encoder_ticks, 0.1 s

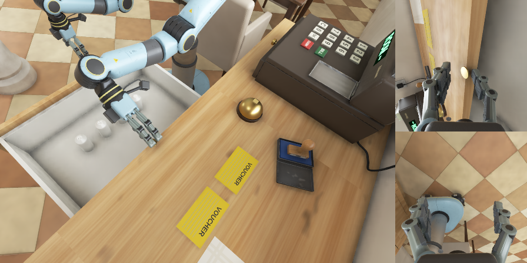R joints 30 0 86 0 -115 0, 507 -242 8, -6 0 -100, 0 -100 0, 104. L joints 59 -3 48 -58 -100 -10, 651 397 184, -1 82 -57, 0 -57 -82, 40. Torso joints 372. Camera 797 598 702, -44 -20 -88, -62 77 13
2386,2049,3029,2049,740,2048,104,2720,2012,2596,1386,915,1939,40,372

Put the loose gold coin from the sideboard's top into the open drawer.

2385,2049,3029,2049,741,2048,104,2717,2012,2602,1386,916,1939,1,372
